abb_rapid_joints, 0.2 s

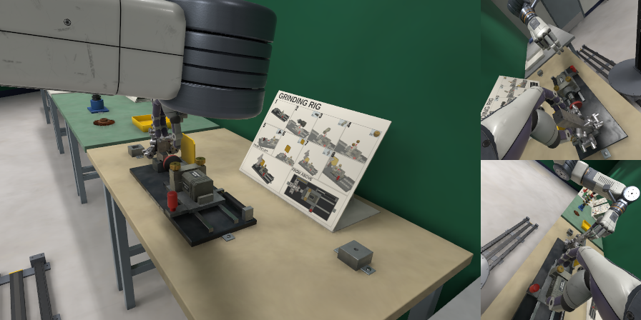R joints 83 6 -91 91 98 -54 -25, 413 172 228, 0 0 -100, -26 97 0, 71, tips 15 4 124, 23 90 126, 6 90 125, -10 41 66, -22 39 59. L joints 5 65 11 90 101 -96 -73, 425 473 220, 1 -1 -100, -26 97 -1, 40, tips 16 -19 124, 24 -74 126, 7 -74 125, -10 -40 66, -21 -39 60. Torso joints 779. Base. Camera 328 -535 466, 32 87 -38, 94 -33 4
T_ROB_R: MoveAbsJ [83.0,6.2,-91.4,91.0,97.9,-53.6,-25.2], vmax, fine, tool0;
T_ROB_R: g_MoveTo 70.8;
T_ROB_R: Set_thumb [14.9,3.8,124.1];
T_ROB_R: Set_index [23.4,89.6,125.6];
T_ROB_R: Set_middle [6.4,89.6,125.4];
T_ROB_R: Set_ring [-9.9,40.7,65.7];
T_ROB_R: Set_little [-21.7,39.5,59.4];
T_ROB_L: MoveAbsJ [5.3,64.9,10.7,89.7,100.9,-95.7,-73.2], vmax, fine, tool0;
T_ROB_L: g_MoveTo 40.5;
T_ROB_L: Set_thumb [15.5,-18.7,124.2];
T_ROB_L: Set_index [23.5,-74.1,125.6];
T_ROB_L: Set_middle [6.7,-74.2,124.9];
T_ROB_L: Set_ring [-9.7,-40.0,66.0];
T_ROB_L: Set_little [-21.0,-38.9,59.5];
Set_torso [778.9];
Set_base [0.0,0.0,0.0];

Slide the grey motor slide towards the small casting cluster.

T_ROB_R: MoveAbsJ [81.9,6.2,-92.0,90.6,97.1,-52.9,-25.5], vmax, fine, tool0;
T_ROB_R: g_MoveTo 51.5;
T_ROB_R: Set_thumb [14.8,16.8,124.1];
T_ROB_R: Set_index [23.4,78.6,125.6];
T_ROB_R: Set_middle [6.4,77.6,125.5];
T_ROB_R: Set_ring [-9.9,40.8,65.3];
T_ROB_R: Set_little [-21.5,39.5,59.4];
T_ROB_L: MoveAbsJ [6.3,65.8,11.0,90.1,101.9,-96.6,-72.0], vmax, fine, tool0;
T_ROB_L: g_MoveTo 40.7;
T_ROB_L: Set_thumb [15.6,-18.7,123.9];
T_ROB_L: Set_index [23.5,-74.0,125.6];
T_ROB_L: Set_middle [6.7,-74.0,124.9];
T_ROB_L: Set_ring [-9.8,-40.1,66.2];
T_ROB_L: Set_little [-20.9,-39.5,58.8];
Set_base [0.0,-0.1,0.0];
